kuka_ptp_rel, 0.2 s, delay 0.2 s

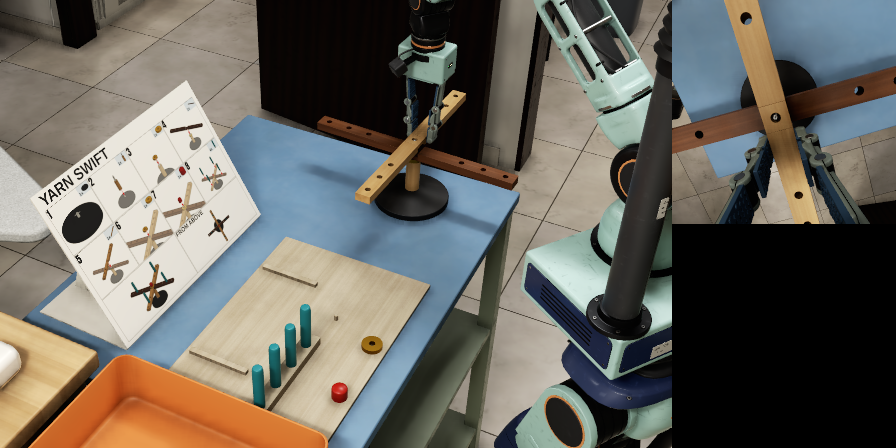R joints -18 41 -17 90 15 51 53, 573 54 151, -1 0 -100, 84 54 -1, 29. Torso joints 404. Base. Camera -788 954 1191, 70 -36 -62, -46 -89 1

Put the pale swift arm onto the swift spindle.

PTP_REL {A1 0.07, A2 0.50, A3 0.12, A4 -0.05, A5 0.13, A6 -0.44, A7 -0.06}
GRIP(0.0)
